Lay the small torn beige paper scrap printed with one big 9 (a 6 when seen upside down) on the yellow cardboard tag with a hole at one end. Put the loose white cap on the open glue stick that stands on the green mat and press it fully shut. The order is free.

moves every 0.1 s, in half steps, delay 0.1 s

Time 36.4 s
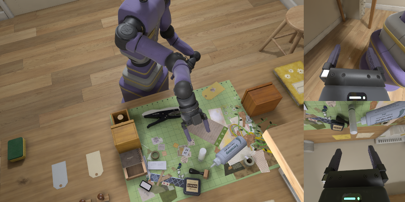C558 R530709342529574440591499542068e512697421 L516792463437530428431522569068e505745518

hold
hold
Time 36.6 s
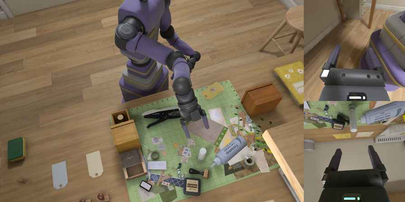C558 R529707344529575440591499542068e512697422 L516792463437530428431522569068e505745518

hold
hold
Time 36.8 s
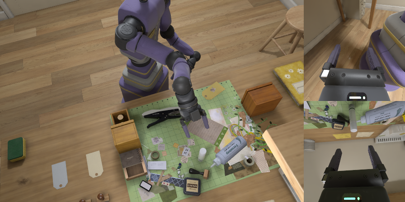C558 R529707343529575440591499542068e512697422 L516792463437530428431522569068e505745518

R499498502
hold
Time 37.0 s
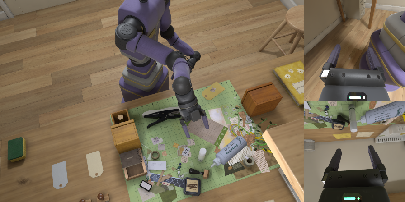C558 R529707343529575440591499542068e512697422 L516792463437530428431522569068e505745518

R499498502
hold
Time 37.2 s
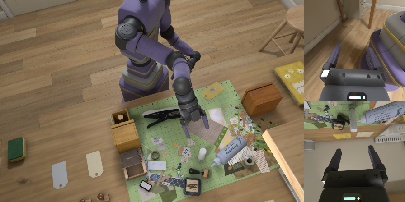C558 R529707343529575440591499542068e512697422 L516792463437530428431522569068e505745518

hold
hold
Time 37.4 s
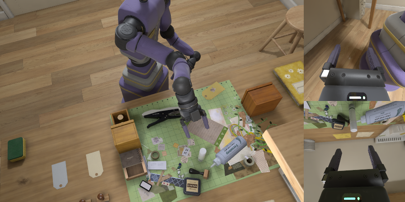C558 R529707343529575440591499542068e512697422 L516792463437530428431522569068e505745518

done
